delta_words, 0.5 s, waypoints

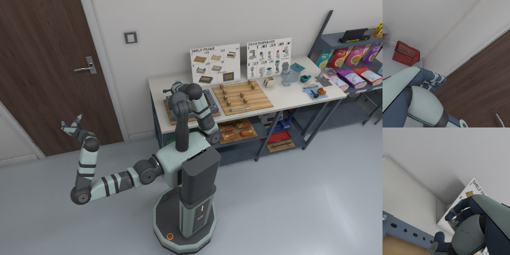R -49 1084 1239, 2 95 31, 7 -31 95, 13, tips 14 21 91, 14 57 92, 6 37 62, -8 34 55. L -568 899 776, -24 5 97, 91 -34 24, 81, tips 13 10 103, 18 -89 104, 3 -89 105, -11 -90 102. Base. Camera 2081, 3 77 64, 100 -4 0

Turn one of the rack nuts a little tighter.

R right 14 up 12 near 8 tipaway 5 tipright 1 close 1t500500500i500500500m500499499r500500500 L away 1 cw 1 B500500500
